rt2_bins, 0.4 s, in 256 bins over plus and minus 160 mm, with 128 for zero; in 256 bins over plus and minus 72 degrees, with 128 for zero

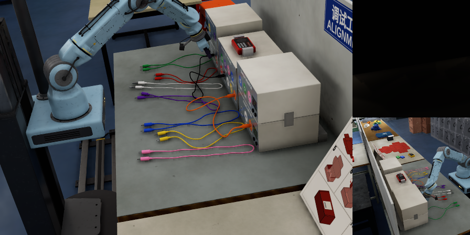R 676 283 59, 40 0 -92, 0 -100 0, 24. Base. Camera 380 -1637 889, 5 86 -51, 99 -13 -11

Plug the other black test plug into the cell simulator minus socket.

0 120 128 136 128 128 128 170 128 128 128
